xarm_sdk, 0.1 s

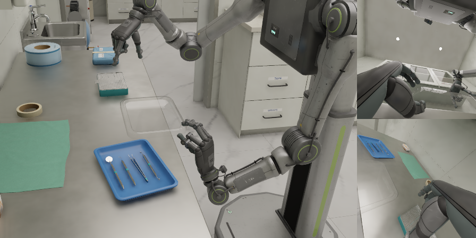R 665 -272 154, 0 0 -100, 82 58 0, 84, tips 18 -13 147, 18 124 148, 7 52 89, -12 48 79, -26 46 71. L 505 93 10, 62 -69 36, 21 -29 -93, 48, tips 18 -23 148, 28 -88 149, 7 -89 149, -12 -47 79, -25 -46 71. Camera 791 1208 666, -20 -86 -47, -98 21 3
right.set_servo_cartesian([664.6, -271.9, 154.0, 179.8, -0.1, 125.2])
right.set_gripper_position(622)
right.move_thumb(18.1, -13.3, 146.5)
right.move_index(18.3, 124.1, 147.6)
right.move_middle(7.2, 52.0, 88.7)
right.move_ring(-11.9, 48.0, 78.8)
right.move_little(-25.6, 46.3, 70.8)
left.set_servo_cartesian([505.1, 93.4, 9.8, -69.0, -1.8, -138.8])
left.set_gripper_position(356)
left.move_thumb(18.1, -23.0, 147.9)
left.move_index(28.1, -88.2, 149.2)
left.move_middle(7.3, -89.0, 148.9)
left.move_ring(-11.9, -47.5, 79.0)
left.move_little(-25.3, -46.4, 71.3)

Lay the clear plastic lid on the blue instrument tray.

right.set_servo_cartesian([665.0, -269.7, 153.7, 179.8, -0.1, 125.2])
right.move_thumb(18.2, -13.3, 146.5)
right.move_index(18.0, 123.4, 147.7)
right.move_middle(7.1, 51.7, 88.9)
right.move_ring(-11.9, 48.1, 78.8)
right.move_little(-25.0, 46.3, 71.2)
left.set_servo_cartesian([505.1, 93.6, 10.5, -69.0, -1.8, -138.7])
left.set_gripper_position(355)
left.move_thumb(18.2, -22.8, 147.9)
left.move_index(28.1, -88.4, 149.2)
left.move_middle(7.3, -89.2, 148.9)
left.move_ring(-12.0, -47.5, 79.0)
left.move_little(-24.9, -46.4, 71.5)
